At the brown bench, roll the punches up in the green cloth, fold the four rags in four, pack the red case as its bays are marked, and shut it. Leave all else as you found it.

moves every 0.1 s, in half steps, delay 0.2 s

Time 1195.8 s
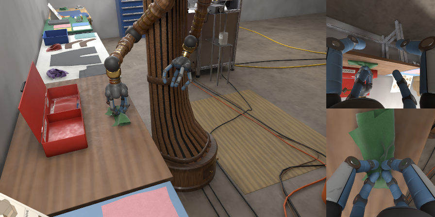C531 R431675545500600500593500464020t500479678i518500678m500519677r482500677e449593647 L512659595462581455591542498099t500560679i559500679m500441679r440500679e553629726

hold
Rt500498500i502500500m500503500r498500500
R502498501t500497500i503500500m500504500r497500500
R500498500t500498500m500502500r498500500
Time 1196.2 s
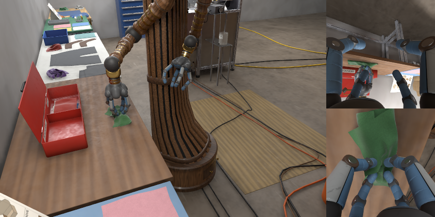C531 R431675545500600500593500464029t500475679i524500679m500524679r475500679e449593647 L512659595462581455591542498099t500560679i559500679m500441679r440500679e553629726

Rt500495500i505500500m500505500r495500500
R500498500t500498500i503500500m500502500r498500500
R500498500t500494500i507500500m500507500r494500500
R500498500t500498500i502500500m500503500r498500500
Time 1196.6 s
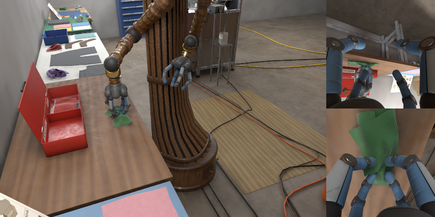C531 R431675545500600500593500464038t500471679i529500679m500528679r471500679e449592647 L512659595462581455591542498099t500560679i559500679m500441679r440500679e553629726

R500498500t500493500i507500500m500507500r493500500
R500498500t500498500i502500500m500502500r498500500
R500498500t500493500i507500500m500507500r493500500
Rt500498500i502500500m500502500r497500500
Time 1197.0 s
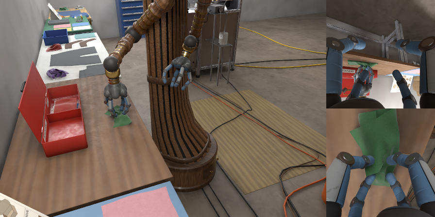C531 R430675545500600500593500464049t500465679i534500679m500534679r466500679e448592646 L512659595462581455591542498099t500560679i559500679m500441679r440500679e553629726

R500498500t500493500i507500500m500507500r493500500
Rt500498500i502500500m500502500r497500500
R500496500t500494500i507500500m500507500r493500500
R500496500t500499500i503500500m500503500r498500500
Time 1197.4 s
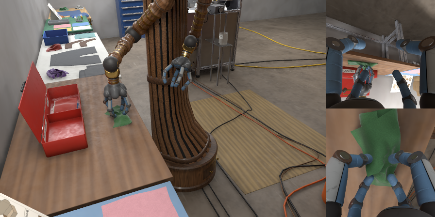C531 R430675545500600500593500464057t500461679i538500679m500538679r462500679e448592646 L512659595462581455591542498099t500560679i559500679m500441679r440500679e553629726

R500498500t500494500i507500500m500508500r493500500
R501496498t500498500i502500500m500502500r498500500
R503486499t500493500i507500500m500507500r493500500
R506474502t500498500i502500500m500502500r498500500
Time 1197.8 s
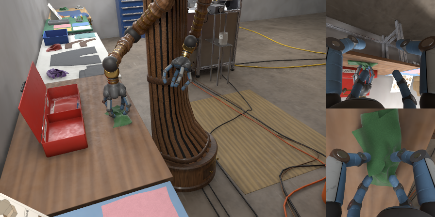C531 R429675545500600500593500464071t500455679i545500679m500545679r455500679e448592646 L512659595462581455591542498099t500560679i559500679m500441679r440500679e553629726

R507468503t500493500i507500500m500507500r493500500
R507472503t500494500i507500500m500506500r493500500
R504482501
Rm500503500
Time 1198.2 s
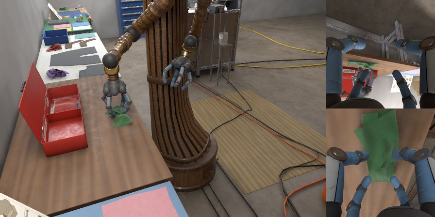C531 R430670545500600500593500464082t500449679i550500679m500551679r450500679e447591647 L512659595462581455591542498099t500560679i559500679m500441679r440500679e553629726

hold
hold
R504494489500514500500t500501500i499500500m500499500r501500500e509518486
R505488474500530500500r502500500
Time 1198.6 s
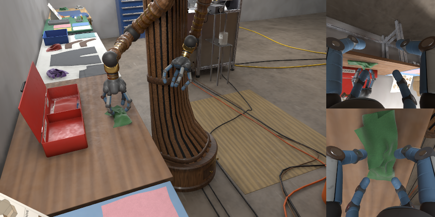C531 R430669545500600500593500464090t500445679i555500679m500555679r445500679e447590647 L512659595462581455591542498099t500560679i559500679m500441679r440500679e553629726

R504486465500536500500i498500500
R504486467500536500500t500501500
R503486469500534500500m500499500
R504484467500534500500i499500500r501500500
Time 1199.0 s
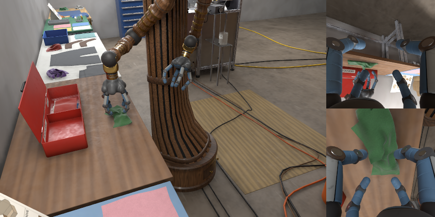C531 R430666539500600500584500445088t500446679i554500679m500554679r447500679e449595642 L512659595462581455591542498099t500560679i559500679m500441679r440500679e553629726

R504484467499536502500t500501500i499500500m500498500
R506486468499536502500m500499500
R505486470500534500500t500504499i494500499m500494499r506500499
R503486469500534500500t500502500i498500500m500498500r502500500e492510463
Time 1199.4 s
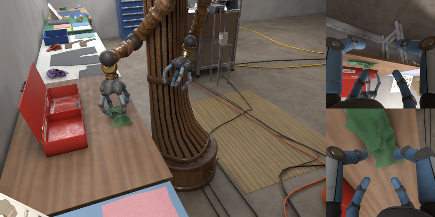C531 R430663532500600500566500425085t500447679i553500679m500552679r447500679e450601635 L512659595462581455591542498099t500560679i559500679m500441679r440500679e553629726

R504486467500534500500t500503499i495500499m500495499r505500499e478494468
R504486467499534502500t500499500i500501500m500500501r501500500e470486472
R503484469499536502500t500500501m500501500r499500500e470484472
R503486469502534501500t500501500m500501500r499500500e471484468
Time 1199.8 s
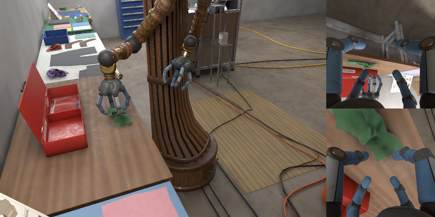C531 R430661525501600500544500410078t500450678i549500679m500548678r451500679e449603627 L512659595462581455591542498099t500560679i559500679m500441679r440500679e553629726

R503492469506532507500t500503499i496500499m500495499r504500499e476490457
R504500467511530511500t500501500i500499500m500499500r500501500e471488446
R504504467512530513500t500503500i496500499m500496499r504500499e463478439
R503502469514530514500t500501501i500500501m500500501r500500501e462472435
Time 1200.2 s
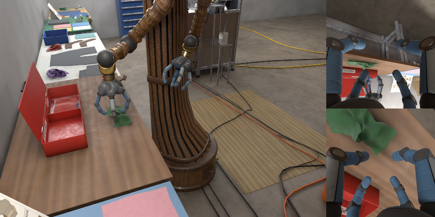C531 R430659518498600504519504402076t500452678i548500678m500547678r453500678e443600620 L512659595462581455591542498099t500560679i559500679m500441679r440500679e553629726

R503502469514528514500t500501500i497500500m500497500r503500500e477484431
R503502469515528512500t500504498i493500498m500492498r508500498e489496427
R503502469515530512500t500501500i500500501m500501500r500500501e487488427
R503502469514530514500t500499501i502500501m500501501r499500501e481478425
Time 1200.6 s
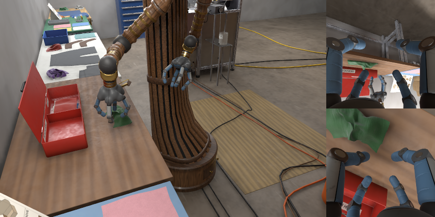C531 R430660511490598516496516401072t500453679i546500678m500545679r454500679e436596606 L512659595462581455591542498099t500560679i559500679m500441679r440500679e553629726

R501502468514530514500t500499501i503500501m500504501r497500501e489482426
R501504468514528514500t500501500i500499500m500500501e500492425
R502504471514528514500i499500500e498486425
R502504471515528512500t500502500i498500500r501500500e493474423
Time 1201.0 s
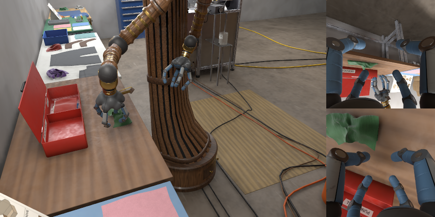C531 R430661505487594530472526408072t500454679i546500679m500545679r455500679e433593589 L512659595462581455591542498099t500560679i559500679m500441679r440500679e553629726

R503506475519516511500t500503499i496500499m500496498r505500499e497472418
R501510479526504512500t500502500i498500500m500498499r502500500e501466411
R503514482527500512500t500502500i497500499m500495499r503500499e503460405
R503512480527500512500t500505499i493500498m500492498r506500498e507454402
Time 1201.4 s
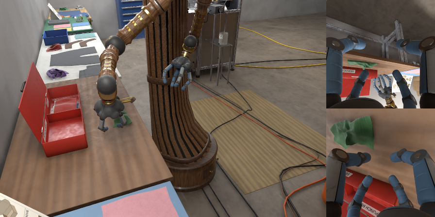C531 R430662499484588546455535418067t500457678i543500678m500543678r457500678e433589572 L512659595462581455591542498099t500560679i559500679m500441679r440500679e553629726

R503512482526498510500t500501500i499500500m500500501r501500500e516458401
R503512482526498510500t500503499i495500499m500497499r505500499e530464402
R502512484526500510500t500499501i502500502m500503502r498500502e543474401
R502512484528500511500t500501500i499500500m500498500r501500500e559482400
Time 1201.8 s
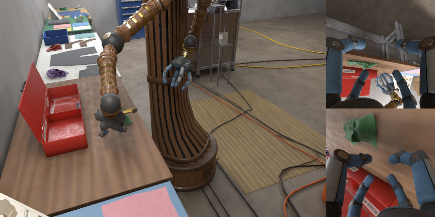C531 R429665495477574563452548427060t500460678i539500678m500539678r461500678e435580551 L512659595462581455591542498099t500560679i559500679m500441679r440500679e553629726

R502512484528500511500t500500501i502500501m500501501r499500501e574492399
R502512484524498509500t500502500i497500499m500496499r503500499e584500407
R502506490514498507500t500505498i492500497m500492497r508500497
Rt500500501i501500501m500501501r499500501
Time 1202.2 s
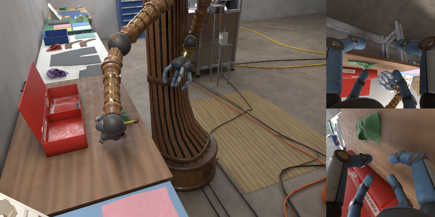C531 R429668492472556578447559439059t500460679i539500678m500539678r461500678e447576530 L512659595462581455591542498099t500560679i559500679m500441679r440500679e553629726

Rt500498501
Ri505500502r495500502
hold
Rm500501500
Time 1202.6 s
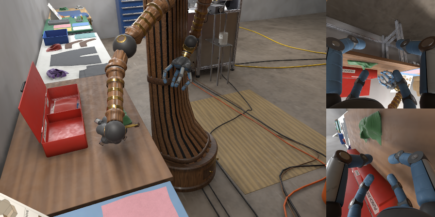C531 R429668491471553580446560441058t500461679i538500679m500538679r462500679e454576523 L512659595462581455591542498099t500560679i559500679m500441679r440500679e553629726

hold
hold
R501498503
hold
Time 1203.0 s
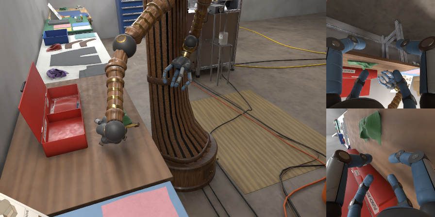C531 R429668491471553580447560441059t500460679i540500679m500539679r460500679e454576524 L512659594462581455591542498099t500560679i559500679m500441679r440500679e553629726

hold
R500490511489500496500
R499482521478500492500
R494474528472502489500
R495472530468502488500
R497472531466502487500
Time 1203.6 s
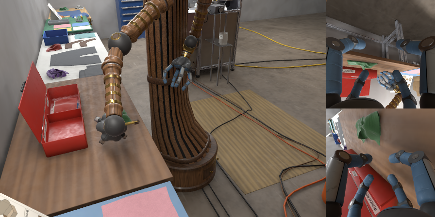C531 R429667492472560575448556436060t500460679i540500679m500539679r460500679e445574531 L512659594462581455591542498099t500560679i559500679m500441679r440500679e553629726

R497472531469502486500
R497474531469500486500
R499476532469500486500e459502609
R499476532469502486500e476522615
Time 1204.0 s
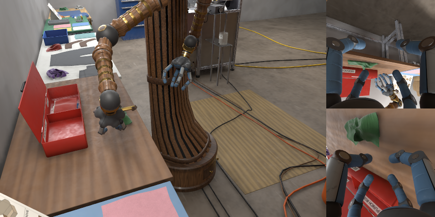C531 R428662498478578558453544423060t500460679i540500679m500539679r460500679e428570553 L512659595462581455591542498099t500560679i559500679m500441679r440500679e553629726

R499474532469502486500e490538618
R497478531473494488500e503542606
R497488531483482489500e505528583
R497496531488474491500e504516563
